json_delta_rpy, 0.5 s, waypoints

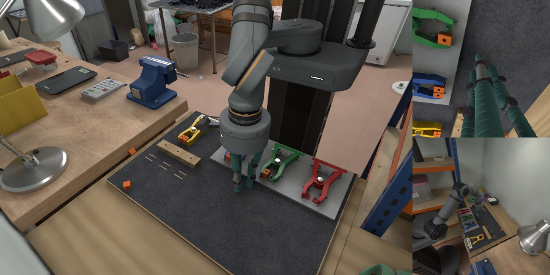R 551 74 44, 1 0 -100, 53 85 0, 21. Base. Camera 902 260 529, -59 -48 -65, -59 81 -7

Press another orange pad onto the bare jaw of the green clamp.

{"arm": {"position": {"x": -47.5, "y": 39.7, "z": 30.0}, "rotation": {"roll": -0.1, "pitch": 0.1, "yaw": -21.0}, "grip": 0.07}, "base": {"forward": 0.0, "left": -0.1, "turn_left": 0.0}}
